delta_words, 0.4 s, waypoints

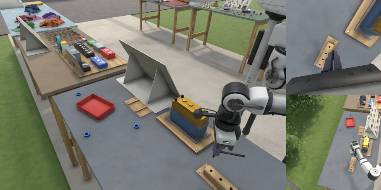R 248 519 410, 0 100 0, 22 -1 97, 5. Base. Camera 639, 0 58 82, 100 0 0

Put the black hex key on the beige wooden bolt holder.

R right 1 down 29 near 19 ccw 4 close 5
